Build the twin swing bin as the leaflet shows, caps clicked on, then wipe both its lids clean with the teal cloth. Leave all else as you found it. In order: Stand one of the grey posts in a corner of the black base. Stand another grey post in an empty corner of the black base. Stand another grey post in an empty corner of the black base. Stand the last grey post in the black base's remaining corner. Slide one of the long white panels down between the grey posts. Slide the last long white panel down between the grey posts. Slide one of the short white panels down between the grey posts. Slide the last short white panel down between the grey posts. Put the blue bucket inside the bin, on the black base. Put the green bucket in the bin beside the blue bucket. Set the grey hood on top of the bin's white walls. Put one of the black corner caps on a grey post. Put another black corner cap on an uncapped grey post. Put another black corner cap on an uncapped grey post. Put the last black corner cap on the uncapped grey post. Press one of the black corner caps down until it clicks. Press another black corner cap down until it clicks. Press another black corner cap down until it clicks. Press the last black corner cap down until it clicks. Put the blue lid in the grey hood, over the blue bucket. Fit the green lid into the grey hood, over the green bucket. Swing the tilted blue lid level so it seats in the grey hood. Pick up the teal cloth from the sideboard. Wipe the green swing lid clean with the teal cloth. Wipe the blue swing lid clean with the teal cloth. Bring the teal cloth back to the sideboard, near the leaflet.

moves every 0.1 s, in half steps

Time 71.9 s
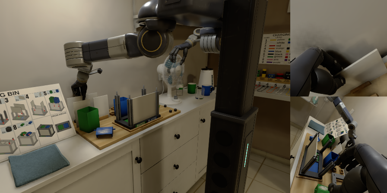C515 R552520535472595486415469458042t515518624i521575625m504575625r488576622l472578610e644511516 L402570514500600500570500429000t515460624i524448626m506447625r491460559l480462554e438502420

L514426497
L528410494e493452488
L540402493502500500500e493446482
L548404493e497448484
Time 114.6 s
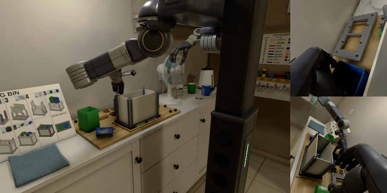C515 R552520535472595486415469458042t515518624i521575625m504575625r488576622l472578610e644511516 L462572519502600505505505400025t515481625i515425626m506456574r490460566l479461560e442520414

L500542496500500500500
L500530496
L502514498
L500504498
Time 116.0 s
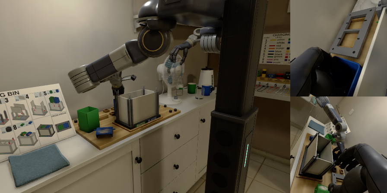C515 R552520535472595486415469458042t515518624i521575625m504575625r488576622l472578610e644511516 L462579519502600505505505400025t515481625i515425626m506456574r490460566l479461560e443524413

Lt498516500i506484500
Li506482500
Li504484500
Lt499512498i504484498
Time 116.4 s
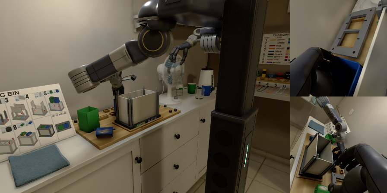C515 R552520535472595486415469458042t515518624i521575625m504575625r488576622l472578610e644511516 L462579519502600505505505400038t513489625i520415626m506456574r490460566l479461560e443524413

Lt498514498i504483498
Lt498516497i504483497
Lt497520497
Lt496521497i501482497
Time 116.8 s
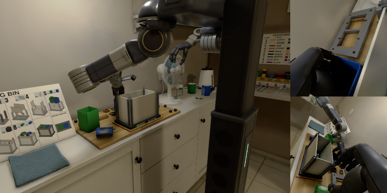C515 R552520535472595486415469458042t515518624i521575625m504575625r488576622l472578610e644511516 L462579519502600505505505400036t514487625i522415627m506456574r490460566l479461560e443524413

Lt495523497i500482497
hold
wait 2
L500478496
L500454496e488472505
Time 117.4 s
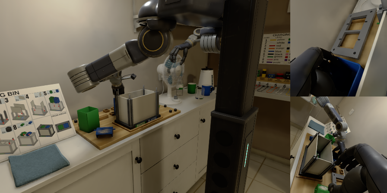C515 R552520535472595486415469458042t515518624i521575625m504575625r488576622l472578610e644511516 L462576519502600505505505400039t512490625i521416627m506456574r490460566l479461560e443523413

L506424496e482458507
L510404495500498500500e482454507
L512394493e485450509
L512394493e487446511
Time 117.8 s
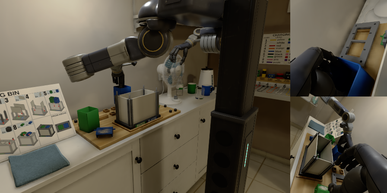C515 R552520535472595486415469458042t515518624i521575625m504575625r488576622l472578610e644511516 L464555518502600506506505400039t512490625i521416627m506456574r490460566l479461560e439514414

L510394495500498500500e489446513
L510394495e491444515
L514394493e493442514
L521398491e495444512
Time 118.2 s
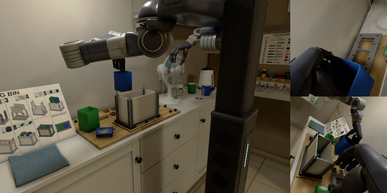C515 R552520535472595486415469458042t515518624i521575625m504575625r488576622l472578610e644511516 L466535517502600506508505400039t512491625i521416627m506456574r490460566l479461560e437501417

L543414483500498500500
L565434476
L584464468
L592496466500498500500e503486522
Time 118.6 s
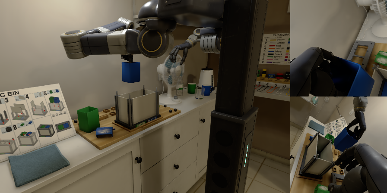C515 R552520535472595486415469458042t515518624i521575625m504575625r488576622l472578610e644511517 L479521513501600506508506401039t512491625i521416627m506456574r490460566l479461560e437492421

L588530468e506496524
L574550473
L551552479500500498500
L527540486
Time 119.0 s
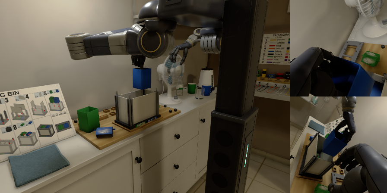C515 R552520535472595486415469458042t515518624i521575625m504575625r488576622l472578610e644511517 L496531507502600506510506401039t512491625i521416627m506456574r490460566l479461560e439494425

L512522493
L504506496
hold
hold
L498516496502498500500
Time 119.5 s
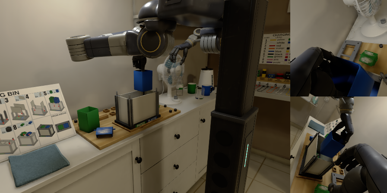C515 R552520535472595486415469458042t515518624i521575625m504575625r488576622l472578610e644511517 L496533507502600506510506401039t512491625i521416627m506456574r490460566l479461560e439496426

L498536498502498498500
L498556498e497532486
L498570496502498498500e501538486
L500582496e503548486
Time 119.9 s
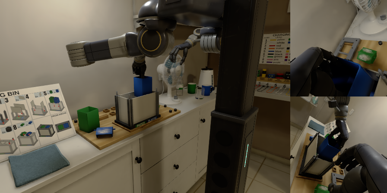C515 R552520535472595486415469458042t515518624i521575625m504575625r488576622l472578610e644511516 L496545507503600507511506401039t512491625i521416627m506456574r490460566l479461560e439503424

L500588496e507552488
L500588498e509550489
L500586498e511550489
L500576496e511544489
